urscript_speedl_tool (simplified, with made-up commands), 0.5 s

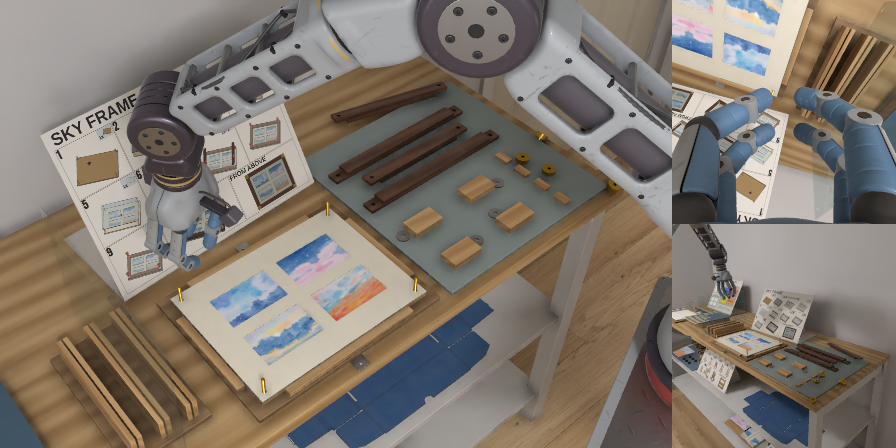R -193 856 798, -3 99 15, -51 11 -85, 18, tips 19 -17 147, 18 17 147, -18 17 146, -18 -17 146. Base. Camera 1919, 0 72 70, 100 0 0

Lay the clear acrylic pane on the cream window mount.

speedl(in_tool([-0.105, 0.126, -0.081, -0.17, 0.23, 0.62]), a=5)
rq_move(219)
set_thumb([0.000, 0.000, 0.000])
set_index([0.000, 0.000, 0.000])
set_middle([0.000, 0.000, 0.000])
set_ring([0.000, 0.000, 0.000])
set_base([0.000, 0.000, 0.000])
